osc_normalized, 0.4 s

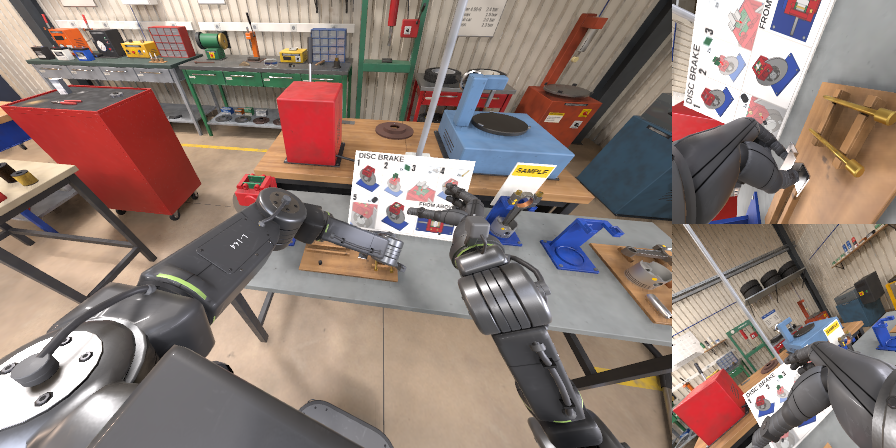R 489 -11 1192, 57 79 -23, 82 -56 9, 81, tips 13 -10 103, 18 89 104, 3 90 105, -11 90 102, -24 88 86. L 598 118 842, 1 44 -90, -100 -9 -5, 5, tips 12 -27 105, 13 -53 106, 6 -37 57, -8 -35 51, -18 -34 46. Base. Camera 129 31 1457, 64 27 -72, 38 -92 0

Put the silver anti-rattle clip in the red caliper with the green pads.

[0.000, 0.000, 0.000, 0.000, 0.000, 0.000, -1.00, 0.000, 0.000, 0.000, 0.000, 0.000, 0.000, 0.000, 0.000, 0.000, 0.000, 0.000, 0.000, 0.000, 0.000, 0.000, -0.003, 0.001, 0.014, 0.000, 0.000, 0.000, 1.00, 0.000, 0.000, 0.000, 0.000, 0.000, 0.000, 0.000, 0.000, 0.000, 0.000, 0.000, 0.000, 0.000, 0.000, 0.000, 0.000, 0.000, 0.000]
